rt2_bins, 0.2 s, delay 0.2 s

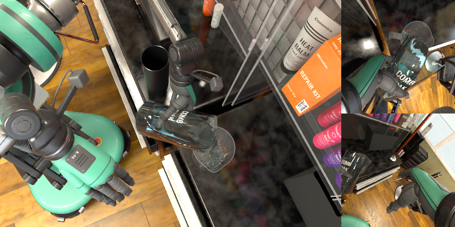R 426 72 386, 0 0 -100, 100 0 0, 96, tips 15 -12 123, 21 106 124, 4 106 125, -13 107 122, -28 104 102. L 446 266 182, 2 -87 -49, -27 -48 84, 94, tips 14 9 124, 20 -100 125, 4 -98 125, -13 -98 121, -28 -92 108. Camera 577 78 1030, -17 24 -96, 81 59 1

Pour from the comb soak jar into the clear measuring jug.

0 128 128 128 128 128 128 0 128 128 128 128 128 128 128 128 128 128 128 128 128 128 128 128 128 129 126 131 128 46 128 128 128 128 128 128 128 128 128 128 128 128 128 128 128
